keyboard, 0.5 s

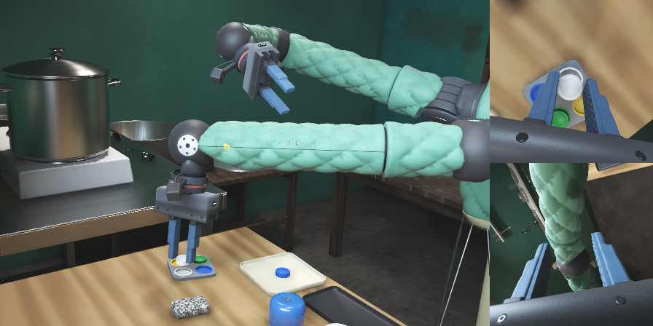R 87 184 1077, 50 44 -74, -10 88 46, 44. L -99 461 935, -7 98 -16, -90 1 43, 27. Camera 507, 1 29 96, 100 -4 0

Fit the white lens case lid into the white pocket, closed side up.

R> d1 L> x5
